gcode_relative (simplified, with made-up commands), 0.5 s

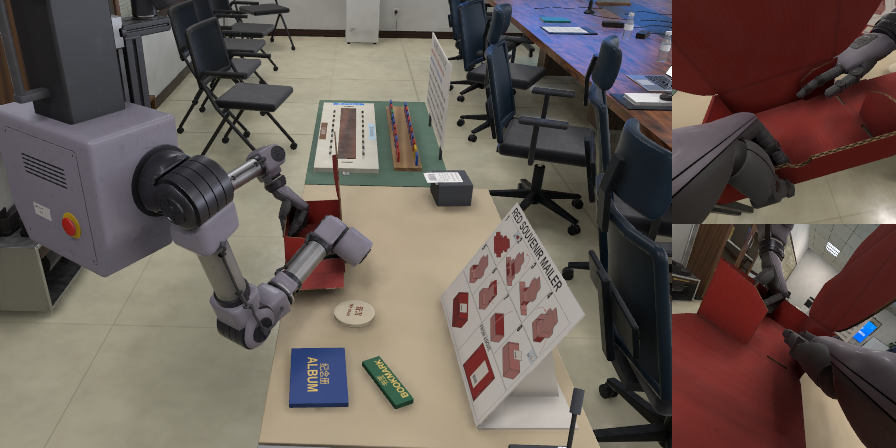R 565 -161 777, 21 19 -96, 76 58 28, 27, tips 55 104 74, 31 145 94, 5 146 110, -20 142 101, -44 122 85. L 600 32 802, -37 -16 -91, -70 69 16, 0, tips 8 -27 125, 20 -36 119, 5 -41 120, -10 -42 118, -28 -47 109. Base. Camera -587 -957 1664, 72 51 -47, 58 -81 1

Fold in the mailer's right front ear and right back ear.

T1 G91 G1 X0.0 Y0.0 Z0.0 A0.0 B0.0 C0.0 S37.2
T1 M100 (index) -0.3 -1.5 2.7
T1 M100 (middle) 0.0 1.5 -4.3
T2 M100 (thumb) -0.8 1.0 1.3
T2 M100 (index) -0.6 3.3 -2.3
T2 M100 (ring) 0.6 -1.2 0.1
T2 M100 (little) -0.1 2.5 -1.1
M100 (base) 0.1 0.0 0.0
